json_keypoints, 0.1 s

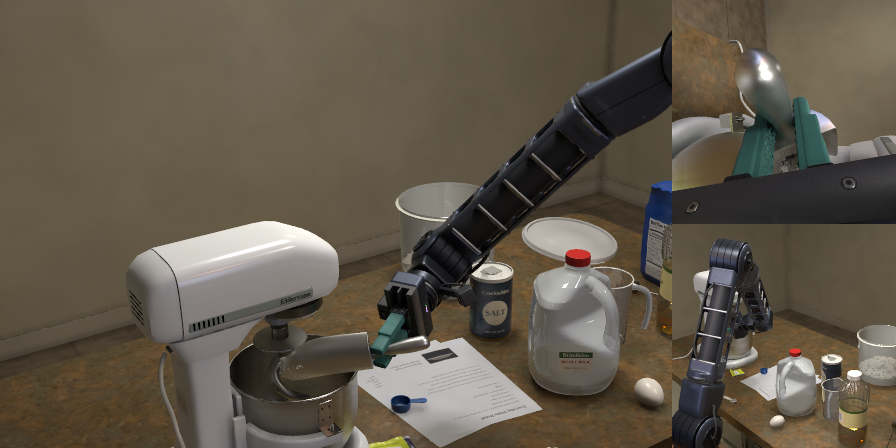R 547 417 221, -47 84 -29, -14 25 96, 17. Camera -424 1023 891, 81 -45 -38, -50 -86 -4
{"arm": {"points": [603.3, 316.1, 255.1, 549.9, 411.9, 203.0, 544.9, 421.2, 238.2]}}

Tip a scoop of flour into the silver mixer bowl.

{"arm": {"points": [605.2, 312.1, 233.9, 547.8, 415.7, 212.2, 549.0, 418.6, 232.0]}}
